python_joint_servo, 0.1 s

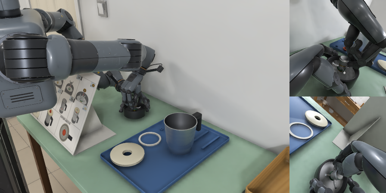R joints 83 -4 -84 54 113 -101 -130, 426 131 62, 0 -1 -100, -91 -41 0, 0, tips 19 51 118, 24 57 126, 6 48 122, -14 43 56. L joints 49 77 -105 105 36 33 80, 437 157 26, -27 -78 -56, -92 39 -9, 96, tips 16 13 122, 29 -109 122, 6 -104 126, -14 -43 56. Torso joints 672. Base. Camera 140 -845 618, 29 84 -45, 94 -35 -4
right.servo_j([1.454, -0.074, -1.472, 0.946, 1.966, -1.764, -2.275])
right.gripper.move(0.000)
right.move_thumb(0.019, 0.051, 0.118)
right.move_index(0.024, 0.057, 0.126)
right.move_middle(0.006, 0.048, 0.122)
right.move_ring(-0.014, 0.043, 0.056)
left.servo_j([0.854, 1.343, -1.827, 1.836, 0.626, 0.568, 1.392])
left.gripper.move(0.096)
left.move_thumb(0.016, 0.013, 0.122)
left.move_index(0.029, -0.109, 0.122)
left.move_middle(0.006, -0.104, 0.126)
left.move_ring(-0.014, -0.043, 0.056)
torso.move(0.672)
base.move(0.000, 0.000, 0.000)

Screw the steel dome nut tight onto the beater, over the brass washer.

right.servo_j([1.454, -0.065, -1.471, 0.956, 1.965, -1.761, -2.270])
right.move_thumb(0.022, 0.074, 0.104)
right.move_index(0.022, 0.031, 0.114)
right.move_middle(0.006, 0.036, 0.114)
left.servo_j([0.850, 1.340, -1.827, 1.841, 0.626, 0.566, 1.389])
left.move_thumb(0.016, 0.012, 0.122)
left.move_index(0.029, -0.109, 0.123)
